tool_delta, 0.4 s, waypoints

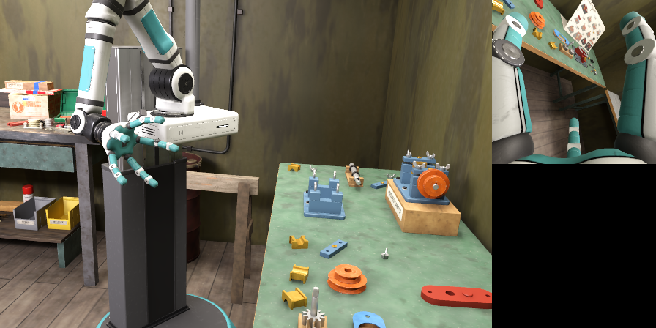R -231 299 1096, 78 16 -60, -61 0 -79, 158, tips 0 -90 147, 85 -28 147, 53 73 147, -53 73 147, -85 -28 147. Base. Camera 528, 1 28 96, 100 -4 0

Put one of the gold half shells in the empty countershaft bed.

R500501501500500500500 B569405618
